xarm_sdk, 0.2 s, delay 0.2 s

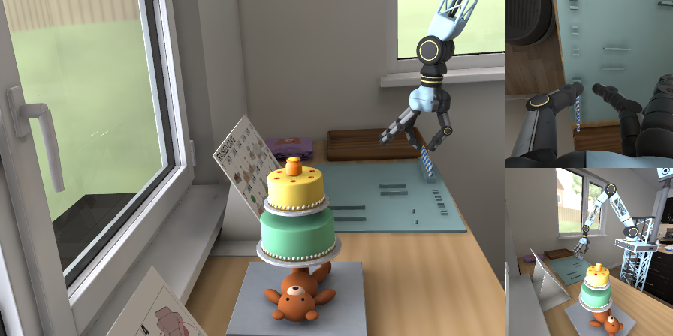R 606 -117 927, 9 3 -100, 94 33 9, 15, tips 0 -22 175, 30 121 160, 0 16 177, -30 121 161. Camera 235 1447 1398, 51 -81 -31, -86 -51 -9
arm.set_servo_cartesian([605.8, -117.4, 927.4, 174.6, -0.1, 109.6])
arm.set_gripper_position(84)
arm.move_thumb(0.0, -22.0, 175.2)
arm.move_index(30.3, 121.5, 159.9)
arm.move_middle(0.0, 16.3, 177.0)
arm.move_ring(-30.3, 120.6, 160.6)

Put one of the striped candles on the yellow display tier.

arm.set_servo_cartesian([597.0, -178.4, 891.6, 174.8, 0.3, 110.3])
arm.set_gripper_position(115)
arm.move_thumb(0.0, -23.1, 175.9)
arm.move_index(30.3, 126.0, 155.4)
arm.move_middle(0.0, 21.0, 178.1)
arm.move_ring(-30.3, 125.4, 156.0)
